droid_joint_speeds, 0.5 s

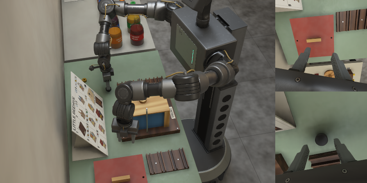R joints 93 34 -125 101 -57 -3 -12, 499 -279 824, 0 0 -100, -22 -98 0, 60. L joints 123 28 -132 80 -71 33 14, 598 336 1088, 0 0 -100, -85 53 0, 50. Torso joints 751. Base. Camera 868 1213 2382, -24 -64 -73, -92 38 -3

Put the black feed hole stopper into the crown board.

[-0.15, -0.01, 0.05, -0.10, 0.03, -0.07, -0.09, 0.45, 0.01, 0.00, 0.00, 0.00, 0.00, 0.00, 0.00, 0.54, -0.003, 0.000, 0.000, 0.000]
